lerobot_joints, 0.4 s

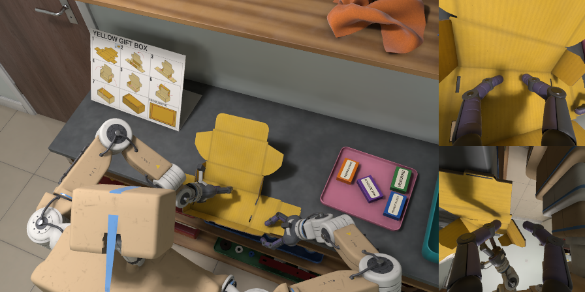R joints 87 55 -115 104 -26 24 -48, 355 -172 20, -4 75 -66, -99 -13 -9, 38, tips 0 -27 146, 0 28 147. L joints 101 1 -126 108 -42 -45 -70, 447 21 25, 62 -29 -73, 5 -92 40, 32, tips 0 26 146, 0 -23 146. Torso joints 412. Base. Camera -177 -414 1397, 47 31 -83, 40 -91 -11
{"right_j1.pos": 86.9, "right_j2.pos": 54.9, "right_j3.pos": -115.1, "right_j4.pos": 104.3, "right_j5.pos": -26.4, "right_j6.pos": 23.7, "right_j7.pos": -47.8, "right_grip.pos": 30, "right_thumb_x.pos": 0.0, "right_thumb_y.pos": -27.5, "right_thumb_z.pos": 146.3, "right_index_x.pos": 0.0, "right_index_y.pos": 27.6, "right_index_z.pos": 146.7, "left_j1.pos": 100.8, "left_j2.pos": 0.8, "left_j3.pos": -126.5, "left_j4.pos": 107.7, "left_j5.pos": -41.9, "left_j6.pos": -44.6, "left_j7.pos": -70.4, "left_grip.pos": 25, "left_thumb_x.pos": 0.0, "left_thumb_y.pos": 25.8, "left_thumb_z.pos": 146.1, "left_index_x.pos": 0.0, "left_index_y.pos": -22.9, "left_index_z.pos": 145.9, "t1.pos": 411.7, "forward.pos": 0.0, "left.pos": 0.0, "turn_left.pos": 0.0}

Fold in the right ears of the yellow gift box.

{"right_j1.pos": 91.2, "right_j2.pos": 46.9, "right_j3.pos": -112.7, "right_j4.pos": 102.7, "right_j5.pos": -29.7, "right_j6.pos": 21.5, "right_j7.pos": -48.5, "right_grip.pos": 30, "right_thumb_x.pos": 0.0, "right_thumb_y.pos": -27.4, "right_thumb_z.pos": 146.3, "right_index_x.pos": 0.0, "right_index_y.pos": 27.8, "right_index_z.pos": 146.7, "left_j1.pos": 99.9, "left_j2.pos": 1.1, "left_j3.pos": -127.2, "left_j4.pos": 107.1, "left_j5.pos": -40.0, "left_j6.pos": -44.4, "left_j7.pos": -71.7, "left_grip.pos": 49, "left_thumb_x.pos": 0.0, "left_thumb_y.pos": 25.8, "left_thumb_z.pos": 146.4, "left_index_x.pos": 0.0, "left_index_y.pos": -51.4, "left_index_z.pos": 149.9, "t1.pos": 411.3, "forward.pos": -0.1, "left.pos": 0.1, "turn_left.pos": 0.0}
